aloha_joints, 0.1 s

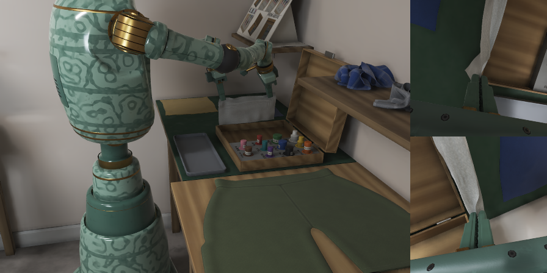R joints 74 0 -70 45 79 -77 -104, 650 0 153, 34 21 -92, 16 95 28, 2. L joints 66 22 -76 103 90 -108 100, 456 42 152, 20 -11 -97, -17 -98 7, 2. Torso joints 386. Base. Camera -202 -1395 630, 35 86 -38, 93 -38 -1
[1.157, 0.391, -1.328, 1.796, 1.563, -1.881, 1.748, 0.02, 1.294, 0.004, -1.218, 0.786, 1.381, -1.346, -1.813, 0.02, 0.386, 0.000, 0.000, 0.000]

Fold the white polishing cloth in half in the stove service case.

[1.128, 0.368, -1.342, 1.759, 1.514, -1.855, 1.727, 0.00, 1.267, 0.006, -1.222, 0.765, 1.358, -1.300, -1.848, 0.00, 0.386, 0.000, 0.000, 0.000]
